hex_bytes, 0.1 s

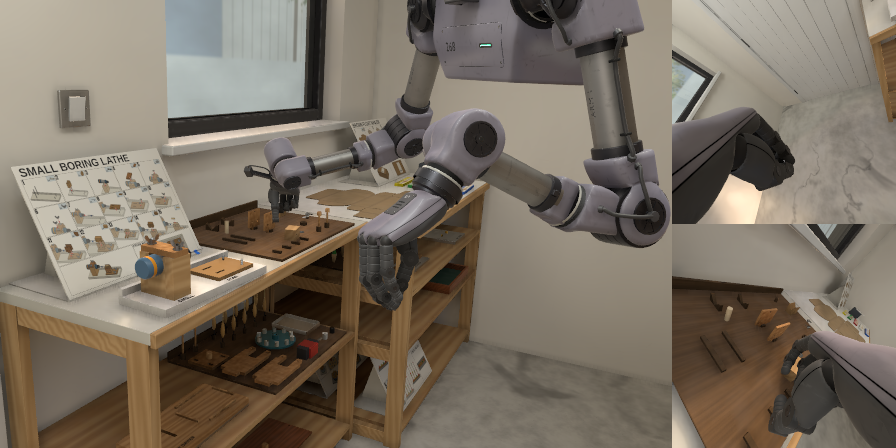R -143 410 1604, -3 100 1, 4 -1 100, 16, tips 16 25 109, 23 68 110, 5 44 74, -11 40 66, -27 38 59. L 81 280 728, 8 99 -14, 97 -4 26, 0, tips 14 -41 123, 21 -51 125, 5 -50 125, -11 -51 122, -29 -52 109. Base. Camera 493, 1 25 97, 100 -4 0

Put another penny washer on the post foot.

7B69168337FE7D8928D978018107FF800800800800800800800800800800800800800800800800800800FF2800800800800800800800800800800800800800800800800800800
